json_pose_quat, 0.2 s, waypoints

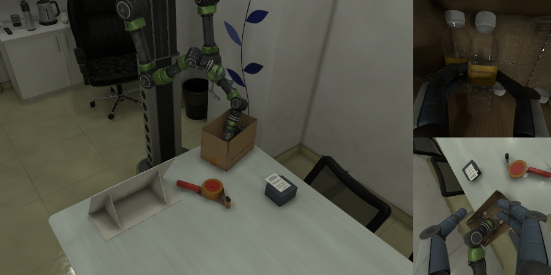R 552 27 1210, 51 15 -85, -35 -87 -36, 54, tips 0 -36 146, 12 35 146, -12 35 147. L 478 170 815, -5 16 -99, 29 -94 -17, 40, tips 0 29 145, 12 -29 146, -12 -29 146. Base. Camera 1751 -889 2131, -65 44 -62, 55 84 2
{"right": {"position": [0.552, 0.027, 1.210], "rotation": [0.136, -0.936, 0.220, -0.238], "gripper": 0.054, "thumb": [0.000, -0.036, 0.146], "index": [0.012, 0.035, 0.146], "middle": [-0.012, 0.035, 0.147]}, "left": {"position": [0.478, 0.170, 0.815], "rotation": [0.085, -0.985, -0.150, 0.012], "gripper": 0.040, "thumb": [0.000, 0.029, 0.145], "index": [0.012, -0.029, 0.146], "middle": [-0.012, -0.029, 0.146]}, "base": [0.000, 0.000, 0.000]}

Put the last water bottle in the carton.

{"right": {"thumb": [0.000, -0.037, 0.146]}, "left": {"gripper": 0.042, "thumb": [0.000, 0.030, 0.145], "index": [0.012, -0.031, 0.146], "middle": [-0.012, -0.030, 0.146]}}
